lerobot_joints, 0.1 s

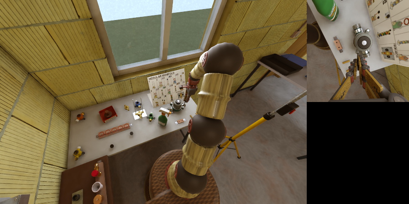R joints 35 32 4 104 -1 39 74, 511 -345 171, 1 -2 -100, 95 -33 1, 4. Torso joints 260. Base. Camera 49 157 945, 57 -23 -79, -38 -93 0
{"j1.pos": 35.4, "j2.pos": 31.6, "j3.pos": 3.9, "j4.pos": 104.1, "j5.pos": -1.2, "j6.pos": 39.2, "j7.pos": 74.5, "grip.pos": 3, "t1.pos": 260.0, "forward.pos": 0.0, "left.pos": 0.0, "turn_left.pos": 0.0}

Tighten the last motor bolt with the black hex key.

{"j1.pos": 35.8, "j2.pos": 28.9, "j3.pos": 2.6, "j4.pos": 103.8, "j5.pos": -1.0, "j6.pos": 43.5, "j7.pos": 71.9, "grip.pos": 0, "t1.pos": 260.1, "forward.pos": 0.0, "left.pos": 0.2, "turn_left.pos": 0.0}
